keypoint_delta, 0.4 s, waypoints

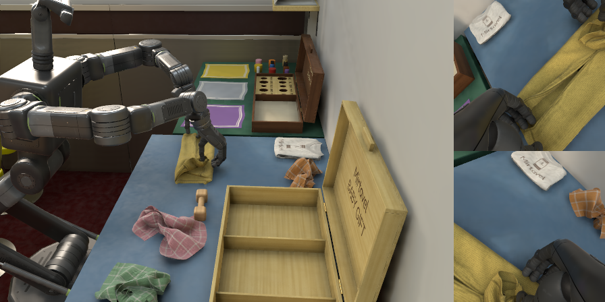R -71 724 1307, -29 96 3, 96 29 4, 22, tips 15 28 124, 21 65 125, 4 65 125, -12 65 122, -28 67 109. L -136 731 1529, -30 95 2, -93 -29 20, 26, tips 15 -26 124, 21 -68 125, 4 -68 125, -13 -68 122, -28 -70 109. Base. Camera 1561, -1 47 88, 100 1 0

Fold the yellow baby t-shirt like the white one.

R512490495506504498516503499t500500500i500500500m500501500r499500499l500500500 L509488500508504506515502496t500502500i500498500m500498500r500498500l500498500 B500500500
